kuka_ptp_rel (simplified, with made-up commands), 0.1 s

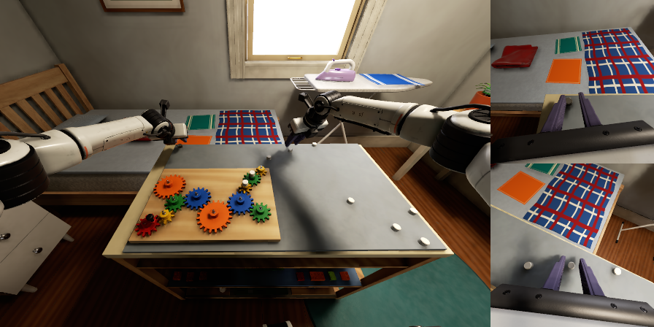R joints 91 32 -105 54 -86 51 10, 724 -277 58, 46 10 -88, 22 -98 0, 35. L joints 87 20 -107 47 -112 39 48, 796 223 59, 70 3 -72, 4 -100 0, 33. Torso joints 317. Base. Camera 152 -9 490, 73 -8 -68, -10 -99 0

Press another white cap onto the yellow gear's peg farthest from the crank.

; hold
